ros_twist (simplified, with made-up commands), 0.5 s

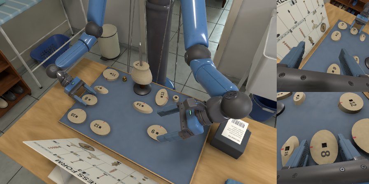R 543 -86 28, 0 85 -53, 100 0 0, 69. L 640 362 272, 35 -76 -55, -91 -42 0, 82. Base. Camera 929 463 821, -53 -33 -78, -48 88 -5

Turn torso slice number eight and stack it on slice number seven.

right_twist: {linear: {x: 0.000, y: -0.001, z: -0.003}, angular: {x: 0.04, y: -0.01, z: 0.00}}
right_gripper: {position: 0.054}
left_twist: {linear: {x: 0.000, y: 0.000, z: 0.000}, angular: {x: 0.00, y: 0.00, z: 0.00}}
left_gripper: {position: 0.082}
cmd_vel: {linear: {x: 0.000, y: 0.000}, angular: {z: 0.000}}
